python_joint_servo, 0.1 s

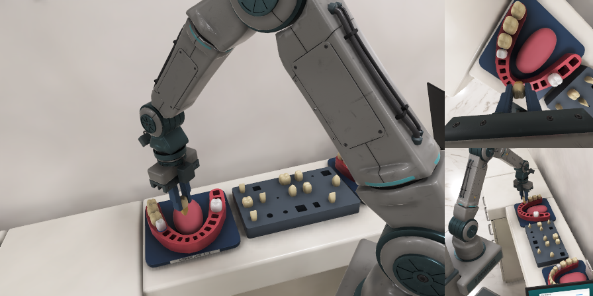R joints 2 29 0 108 0 43 -1, 543 -16 133, 0 0 -100, -1 -100 0, 21. Torso joints 532. Base. Camera 78 379 627, 54 -66 -52, -81 -58 -11
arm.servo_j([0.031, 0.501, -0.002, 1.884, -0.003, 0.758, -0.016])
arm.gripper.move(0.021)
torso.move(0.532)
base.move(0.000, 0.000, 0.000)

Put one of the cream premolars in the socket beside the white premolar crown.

arm.servo_j([-0.068, 0.554, -0.054, 1.791, 0.037, 0.787, 0.125])
arm.gripper.move(0.000)
